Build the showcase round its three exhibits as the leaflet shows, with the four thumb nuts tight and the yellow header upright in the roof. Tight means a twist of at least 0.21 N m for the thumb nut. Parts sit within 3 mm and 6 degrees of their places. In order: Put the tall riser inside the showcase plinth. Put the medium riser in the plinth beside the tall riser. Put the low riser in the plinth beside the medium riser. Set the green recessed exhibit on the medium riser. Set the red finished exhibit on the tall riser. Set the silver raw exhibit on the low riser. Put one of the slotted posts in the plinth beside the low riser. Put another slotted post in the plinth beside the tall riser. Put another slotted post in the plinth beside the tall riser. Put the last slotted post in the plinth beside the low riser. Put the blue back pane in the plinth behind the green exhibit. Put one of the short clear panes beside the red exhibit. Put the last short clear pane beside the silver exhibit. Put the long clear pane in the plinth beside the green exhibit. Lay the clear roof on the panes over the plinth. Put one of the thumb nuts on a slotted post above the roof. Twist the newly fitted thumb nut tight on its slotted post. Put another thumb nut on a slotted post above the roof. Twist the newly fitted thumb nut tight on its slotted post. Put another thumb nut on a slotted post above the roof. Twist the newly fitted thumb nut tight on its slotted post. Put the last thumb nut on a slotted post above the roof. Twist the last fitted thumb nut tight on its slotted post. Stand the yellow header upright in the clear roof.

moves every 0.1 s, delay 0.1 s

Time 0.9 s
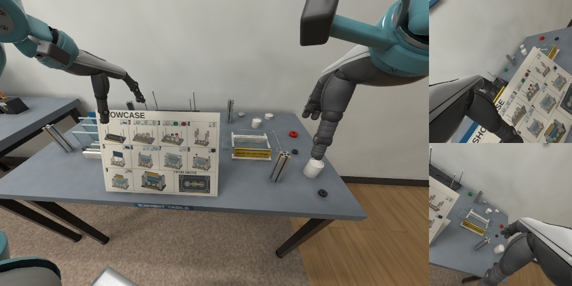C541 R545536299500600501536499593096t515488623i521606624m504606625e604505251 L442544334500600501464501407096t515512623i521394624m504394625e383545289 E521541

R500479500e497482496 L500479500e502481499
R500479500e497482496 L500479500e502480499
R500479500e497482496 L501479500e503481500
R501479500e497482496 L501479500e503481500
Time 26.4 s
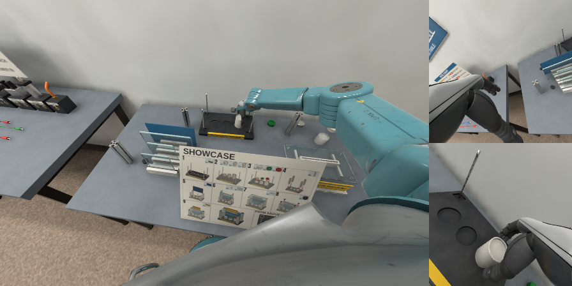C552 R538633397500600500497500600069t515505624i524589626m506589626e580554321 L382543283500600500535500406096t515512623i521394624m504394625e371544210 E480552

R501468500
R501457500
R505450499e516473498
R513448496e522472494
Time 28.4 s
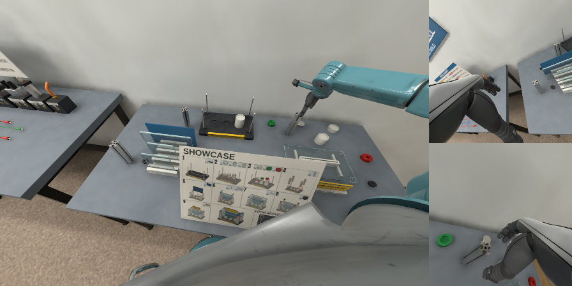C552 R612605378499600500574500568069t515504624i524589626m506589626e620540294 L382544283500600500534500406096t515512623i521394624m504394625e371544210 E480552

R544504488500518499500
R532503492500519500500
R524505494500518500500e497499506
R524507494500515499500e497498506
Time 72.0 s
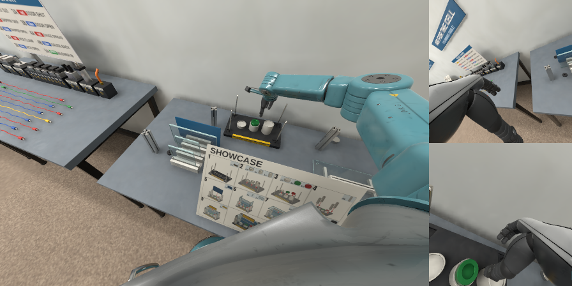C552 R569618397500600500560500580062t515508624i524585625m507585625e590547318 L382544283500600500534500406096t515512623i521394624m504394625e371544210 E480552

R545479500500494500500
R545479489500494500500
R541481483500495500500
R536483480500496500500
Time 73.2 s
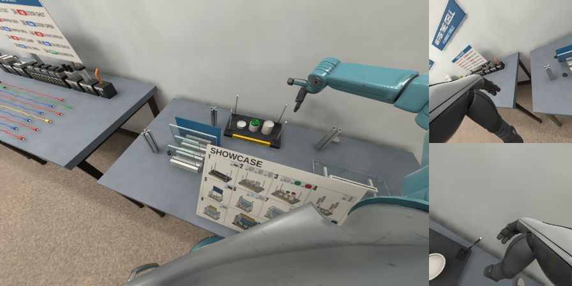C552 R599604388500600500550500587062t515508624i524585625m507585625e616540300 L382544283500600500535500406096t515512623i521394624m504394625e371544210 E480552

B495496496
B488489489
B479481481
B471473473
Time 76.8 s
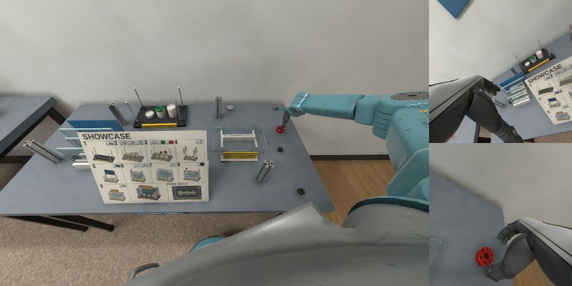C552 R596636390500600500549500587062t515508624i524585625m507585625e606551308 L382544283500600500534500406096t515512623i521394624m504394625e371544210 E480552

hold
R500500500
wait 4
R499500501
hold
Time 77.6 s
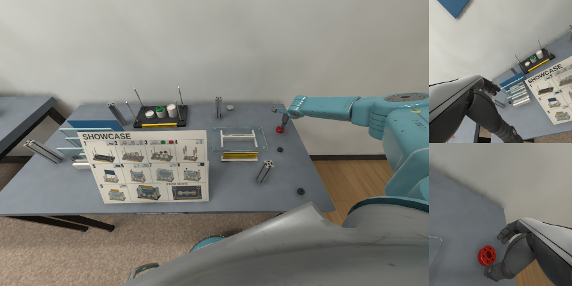C552 R596638390500600500549500587062t515508624i524585625m507585625e604553308 L382544283500600500535500406096t515512623i521394624m504394625e371544210 E480552

hold
hold
R500510500
R500520501
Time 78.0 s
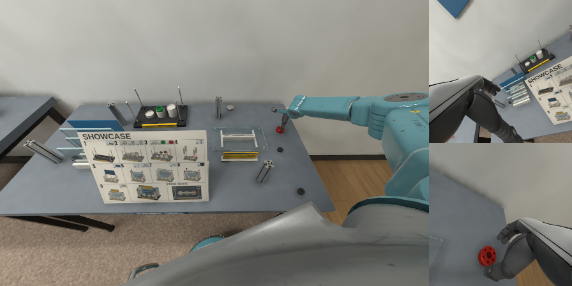C552 R596638390500600500549500587062t515508624i524585625m507585625e604553309 L382544283500600500535500406096t515512623i521394624m504394625e371544210 E480552

R500523500
R500519500
R500511500
hold
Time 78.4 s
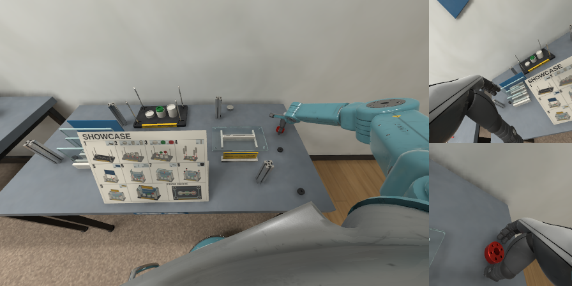C552 R596647390500600500549500587062t515508624i524585625m507585625e600557310 L382544283500600500535500406096t515512623i521394624m504394625e371544210 E480552

hold
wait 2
Rt500506500i500495500m500495500
hold
Rt500506500i500495500m500495500
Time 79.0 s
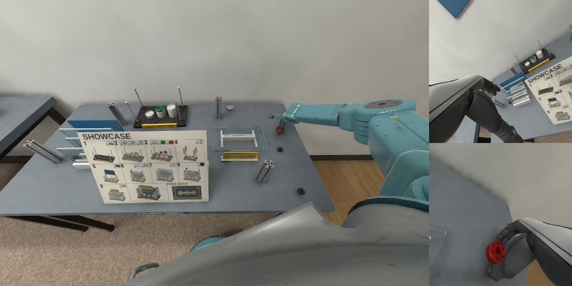C552 R596647390500600500549500587055t515512624i524581625m507581625e600558310 L382544283500600500535500406096t515512623i521394624m504394625e371544210 E480552

Rt500505500i500495500m500495500
Ri500495500m500495500
Rt500504500i500495500m500495500
Rt500504500i500495500m500495500
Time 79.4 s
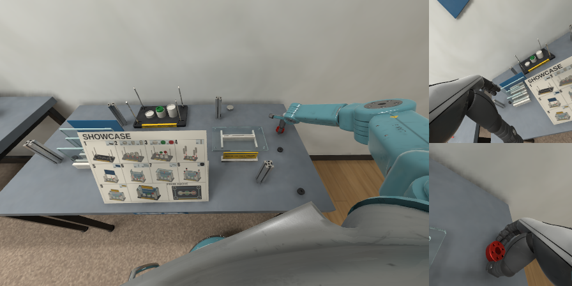C552 R596647390500600500549500587044t515516624i524576625m507576625e600558310 L382544283500600500535500406096t515512623i521394624m504394625e371544210 E480552

Rt500504500i500495500m500495500
Rt500504500i500495500m500494500
Ri500498499m500498499
Rt501515498i499495499m500494498
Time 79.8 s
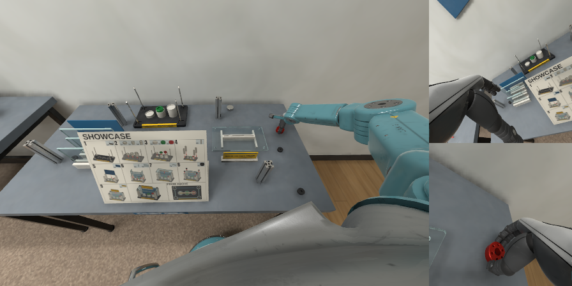C552 R596647390500600500549500587039t515518625i524572626m507572626e600558310 L382544283500600500535500406096t515512623i521394624m504394625e371544210 E480552

Rt502525494i499490498m499490496
Rt502527493i499488498m499488496
Rt502527493i499486497m499486496
Rt502526493i498485497
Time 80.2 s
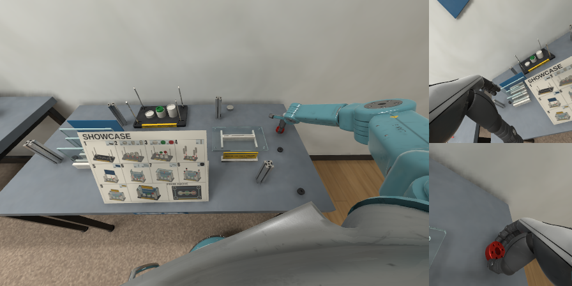C552 R596647390500600500549500587036t515521624i524572625m506572625e600558310 L382544283500600500535500406096t515512623i521394624m504394625e371544210 E480552

Rm500486495
hold
R500498500
R500489500
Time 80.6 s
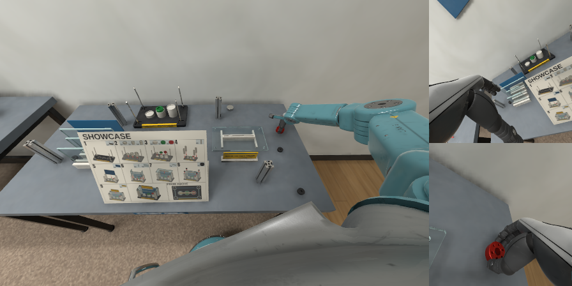C552 R596647390500600500549500587036t515520625i524571626m506571625e600558310 L382544283500600500535500406096t515512623i521394624m504394625e371544210 E480552

R498479501
R491470503500499500500
R483465504500498500500
R475466507499495500500e502483502
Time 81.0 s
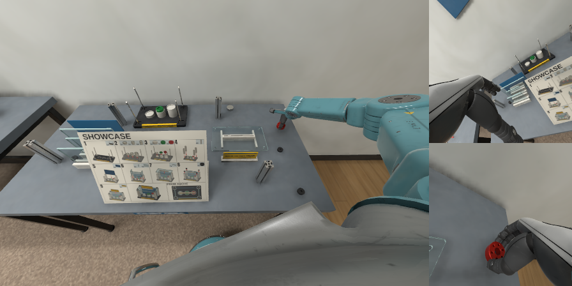C552 R593638391500600501548499588036t515520625i524571626m506571625e603554309 L382544283500600500535500406096t515512623i521394624m504394625e371544210 E480552

R469468508499492500500e497484506
R464469510500490500500
R462468510500491500500
R462467510500492500500
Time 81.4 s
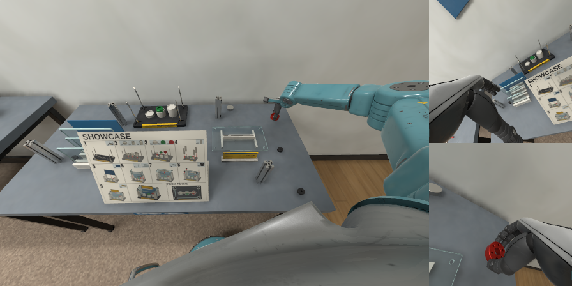C552 R578622395500600500537500593036t515520625i524571626m506571625e601547312 L382544283500600500535500406096t515512623i521394624m504394625e371544210 E480552

R461467510500492500500
R462467511500492500500
R462467510500492500500t501527492m500487496
R465470509500493500500
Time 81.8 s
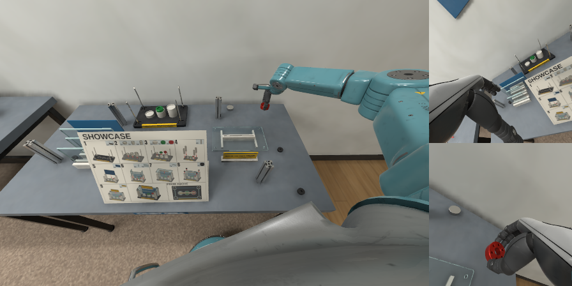C552 R564610399500600500527500596036t515520625i524571626m506571625e597544315 L382544283500600500535500406096t515512623i521394624m504394625e371544210 E480552

R469473508500493500500e484488509
R475479507500494500500
R482484505500496500500
R491492503
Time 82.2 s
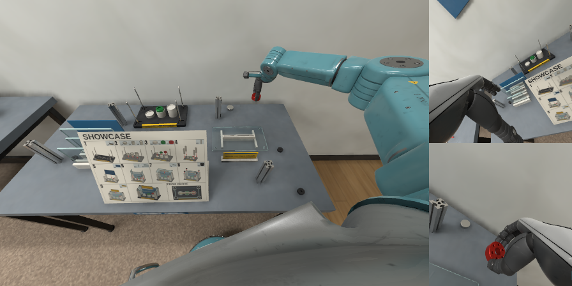C552 R552600402500600500518500598036t515520624i524571626m506572626e591540319 L382544283500600500535500406096t515512623i521394624m504394625e371544210 E480552

hold
hold
hold
B501500503
B504500513
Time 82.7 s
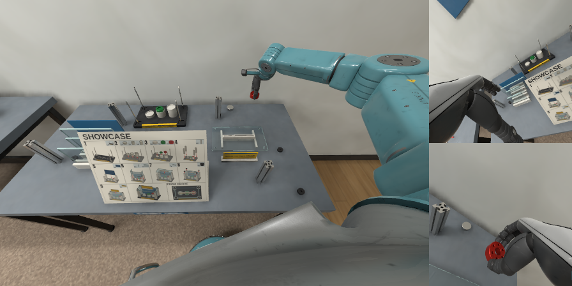C552 R550598402500600500517500599036t515520624i524571626m506572626e589539319 L382544283500600500535500406096t515512623i521394624m504394625e371544210 E480552

R499500500 B509499528
B513499542
B517499553
B520499562
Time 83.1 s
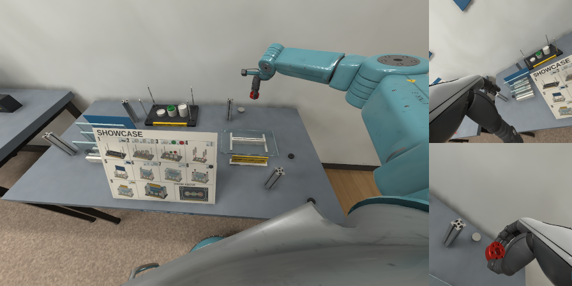C552 R550599402500600500517500599036t515520624i524571626m506572626e591539317 L382544283500600500535500406096t515512623i521394624m504394625e371544212 E480552

B521499568
B522499572
B522499572
B522499569
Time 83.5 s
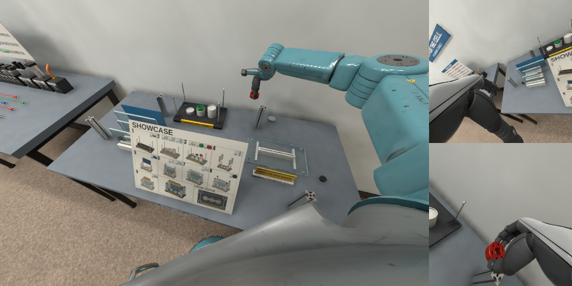C552 R550599402500600500517500599036t515520624i524571626m506572626e589539319 L382544283500600500535500406096t515512623i521394624m504394625e371544210 E480552

B520499563
B517499554
B513499543
B509499531
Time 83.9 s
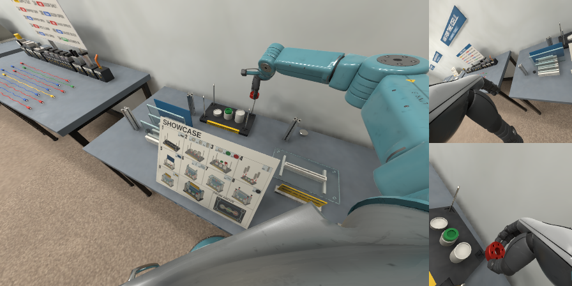C552 R550599402500600500517500599036t515520624i524571626m506572626e591539317 L382544283500600500534500406096t515512623i521394624m504394625e371544211 E480552

B505500517
hold
hold
hold
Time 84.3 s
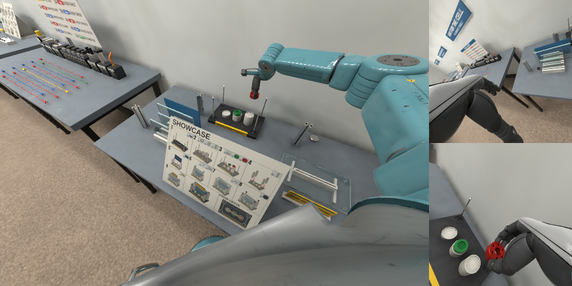C552 R550598402500600500517500599036t515520624i524571626m506572626e589539320 L382544283500600500534500406096t515512623i521394624m504394625e371544210 E480552

hold
hold
R499510501
R499521501
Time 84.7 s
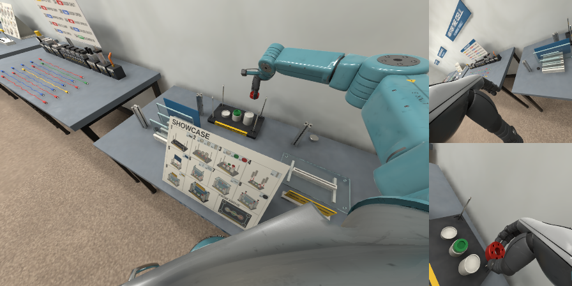C552 R550600403500600500517499599036t515520624i524571626m506572626e589540320 L382544283500600500535500406096t515512623i521394624m504394625e371544210 E480552

R499533501
R499539501500499500500
R499541500
R500538500
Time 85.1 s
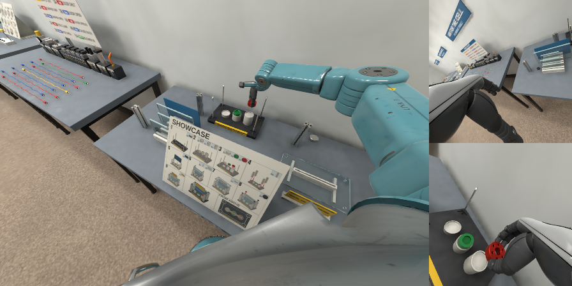C552 R550613403500600500516500599036t515520624i524571626m506572626e587545320 L382544283500600500535500406096t515512623i521394624m504394625e371544210 E480552

R500531500
R500523500e492509501
R500513500e495503501
hold
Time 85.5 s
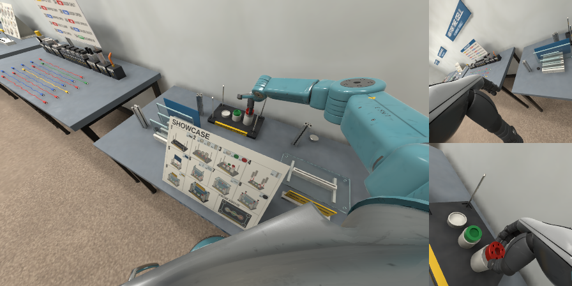C552 R549625403500600500516500599036t515520624i524571626m506572626e583551320 L382544283500600500534500406096t515512623i521394624m504394625e371544210 E480552

hold
hold
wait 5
R501502500
R501504500
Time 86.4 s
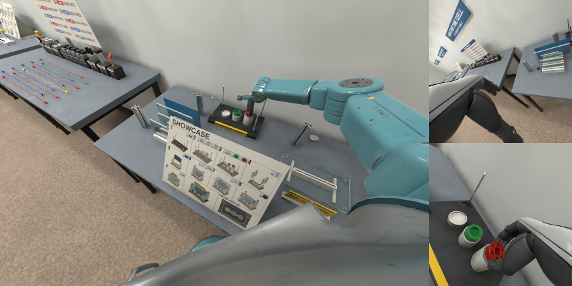C552 R549626403500600500516500599036t515520624i524571626m506572626e582551321 L382544283500600500535500406096t515512623i521394624m504394625e371544210 E480552

R501505500
R500504500
R500505500
R500505500
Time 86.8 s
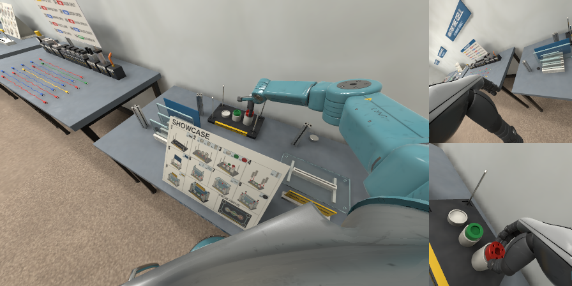C552 R550627403500600500516500599036t515520624i524571626m506572626e582552320 L382544283500600500535500406096t515512623i521394624m504394625e371544210 E480552

hold
R500501500
hold
Ri498485496
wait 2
Rt501514497i499493498m500493498
Rt500501500i500501500m500499500
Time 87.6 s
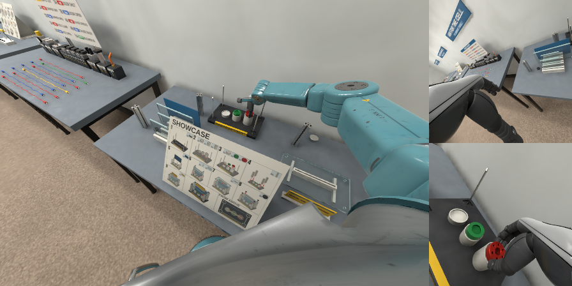C552 R550629403500600501516499599036t515520624i524571626m506571625e581553321 L382544283500600500535500406096t515512623i521394624m504394625e371544210 E480552

Rt500499500m500501500
Rt500499500i500502500m500502500
Rt500499500i500502500m500503500
Rt500498500i500503500m500503500
Rt500493500i500508500m500510500
R500501500t500490500i500512500m500515500
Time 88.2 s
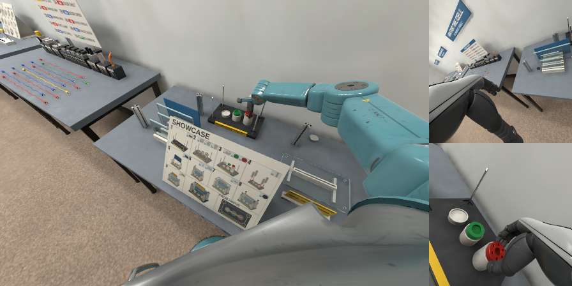C552 R550629403500600500516500599043t515516625i524575626m506575625e581553321 L382544283500600500535500406096t515512623i521394624m504394625e371544210 E480552

Rt500492500m500510500
Rt501496500i500505500m500504500
hold
Rm500499500
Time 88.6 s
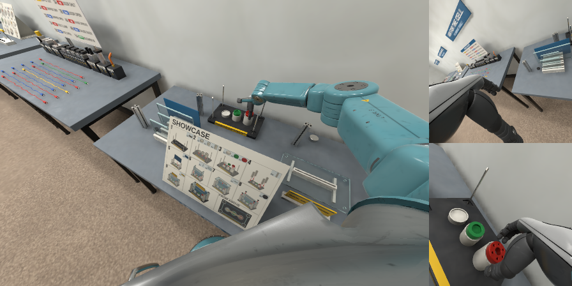C552 R550629403500600500516500599063t515508625i524585626m506586625e581553320 L382544283500600500535500406096t515512623i521394624m504394625e371544210 E480552

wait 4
R500494500
R501483500
R503470499
R505460498
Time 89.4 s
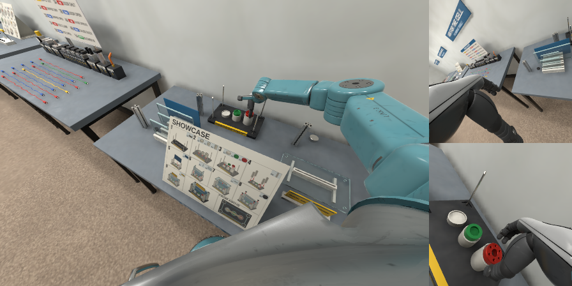C552 R550624403500600500516500599063t515508625i524585626m506586625e583552320 L382544283500600500535500406096t515512623i521394624m504394625e371544210 E480552

R513457496
R524459492
R536468488499499500500e534481485
R545480485499497500500
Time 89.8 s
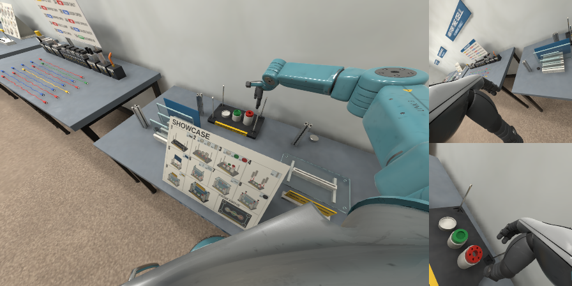C552 R557607400500600501516499599063t515508625i524585626m506586625e592544318 L382544283500600500534500406096t515512623i521394624m504394625e371544210 E480552

R549492483499496500500
R550499483500496501500
R551502483500497500500
R551503482500497500500
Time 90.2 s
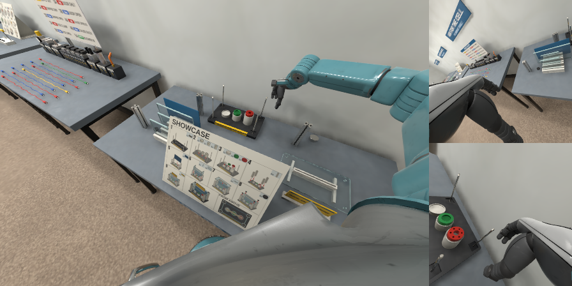C552 R578604393500600501511499599063t515508625i524585626m506586625e608540308 L382544283500600500534500406096t515512623i521394624m504394625e371544210 E480552

R550504482499497500500
R551504483499497500500
R551504483500497500500
R551504483500497500500
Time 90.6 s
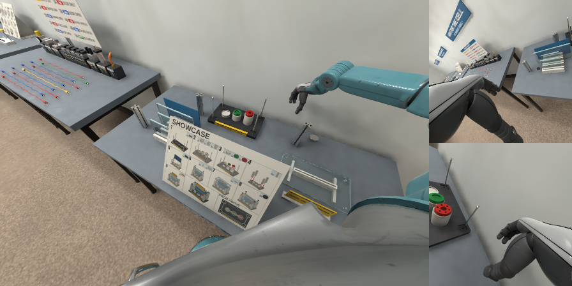C552 R599605386500600500507500600063t515508625i524585626m506586625e619540296 L382544283500600500534500406096t515512623i521394624m504394625e371544210 E480552

R551504483500497500500
R551506483500496500500
R549512483500496500500
R546520485500497500500
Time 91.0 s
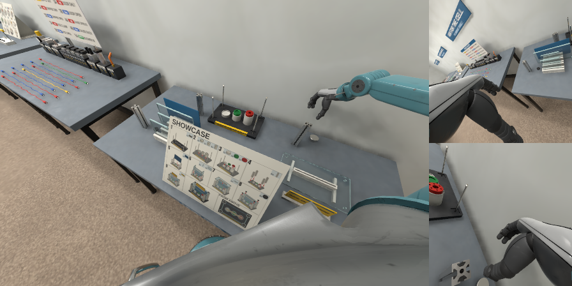C552 R621607379500600500501500600063t515508625i524585626m506586625e625540286 L382544283500600500534500406096t515512623i521394624m504394625e371544210 E480552

R538531487
R528541490
R518546494
R510545497
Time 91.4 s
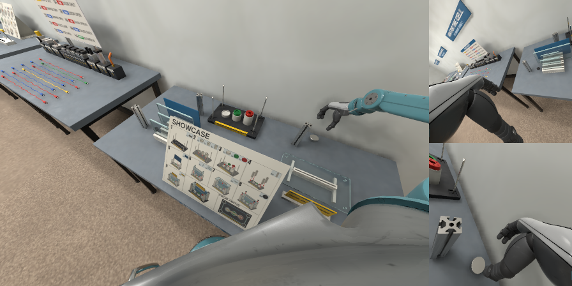C552 R635621374500600500499500600063t515508625i524585626m506586625e625542286 L382544283500600500535500406096t515512623i521394624m504394625e371544210 E480552

R504540499
R501531500
R500520500e492512510
R500509500e495504506
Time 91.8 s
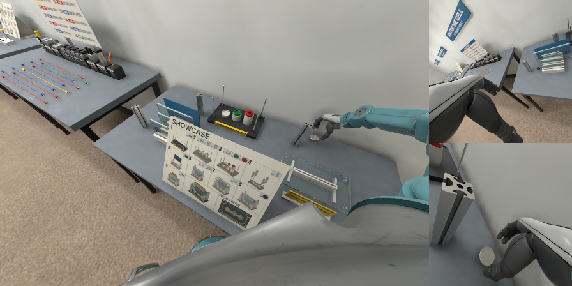C552 R637637373500600500499500600063t515508625i524585626m506586625e620550293 L382544283500600500534500406096t515512623i521394624m504394625e371544210 E480552

hold
hold
hold
hold
R500510501
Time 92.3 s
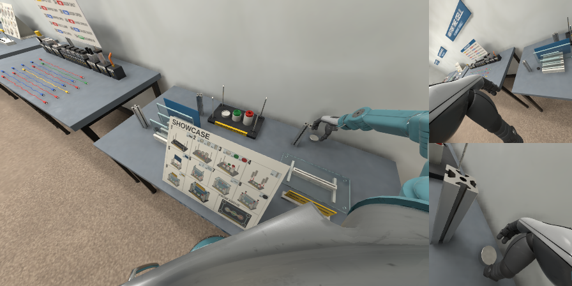C552 R637638374500600500499500600063t515508625i524585626m506586625e619551293 L382544283500600500535500406096t515512623i521394624m504394625e371544210 E480552

R500519502
R500523501
R500519500
R500511500
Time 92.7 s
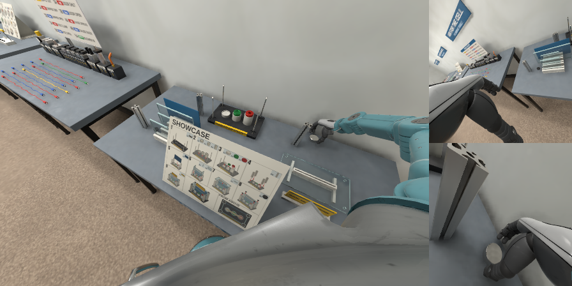C552 R637645374500600500500500600063t515508625i524585626m506586625e616557295 L382544283500600500535500406096t515512623i521394624m504394625e371544210 E480552

R500504500
hold
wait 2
Rt500504500i500496500m500495500
hold
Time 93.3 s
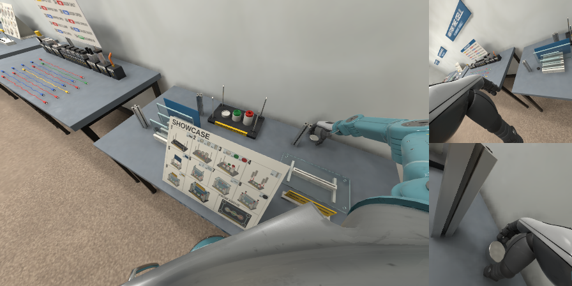C552 R637647374500600500499500600063t515508625i524585626m506586625e614560296 L382544283500600500535500406096t515512623i521394624m504394625e371544210 E480552

Rt500504500i500496500m500495500
Rt500504500i500495500m500495500
Rt500504500i500495500m500495500
Rt500504500i500495500m500495500
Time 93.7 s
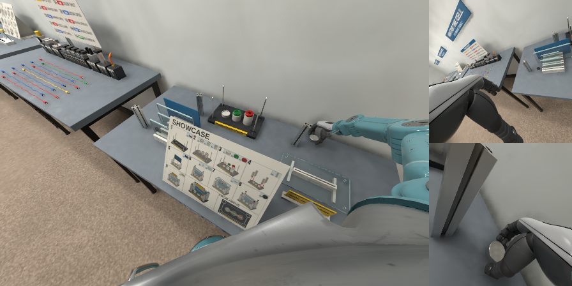C552 R637647374500600500499500600053t516512625i524581626m506580625e614560296 L382544283500600500535500406096t515512623i521394624m504394625e371544210 E480552

Rt499504500i500494500m500495500
Rt499504500i500494500m500495500
Rt500504500i500494500m500495500
Rt500505500i500494500m500495500
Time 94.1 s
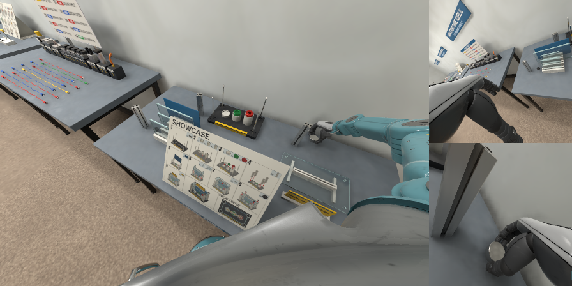C552 R637647374500600500500500600042t515517625i524573626m506573625e614560296 L382544283500600500535500406096t515512623i521394624m504394625e371544210 E480552

Rt500504499i499497499m500498499
Rt501515497i499493498m500494498
Rt502524494i498489497m500490496
Rt502527493i498487497m500488496
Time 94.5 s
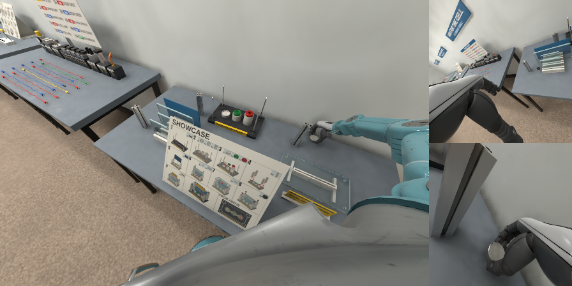C552 R637647374500600500499500600038t515518624i524571625m506571625e614560296 L382544283500600500535500406096t515512623i521394624m504394625e371544210 E480552

Rt502527493i498485496m500487495
hold
hold
Rm500487496
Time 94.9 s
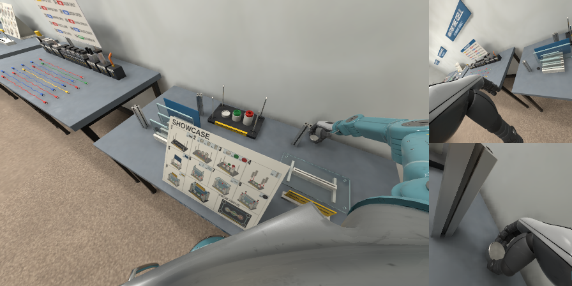C552 R637647374500600500499500600036t515519624i524570625m506571625e614560296 L382544283500600500535500406096t515512623i521394624m504394625e371544210 E480552

hold
R500498500e502501497
R500488500e509492494
R499477501e514481492
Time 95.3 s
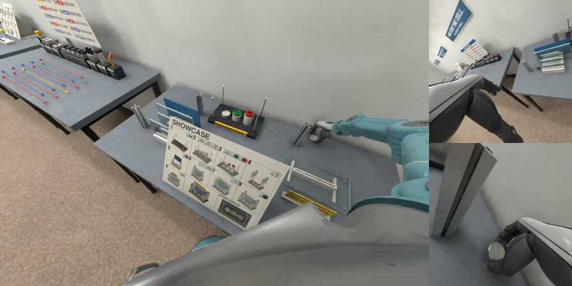C552 R637647374500600500499500600036t515519624i524570625m506571625e615560296 L382544283500600500535500406096t515512623i521394624m504394625e371544210 E480552

R495465503
R489458505
R480457509
R472460514
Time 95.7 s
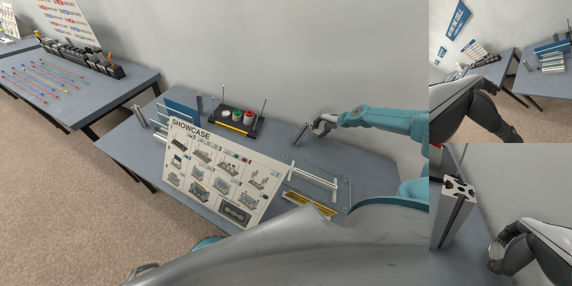C552 R635633375500600500499500600036t515519624i524570625m506571625e621549292 L382544283500600500534500406096t515512623i521394624m504394625e371544210 E480552

R465466518
R460471520
R456475518
R454476514
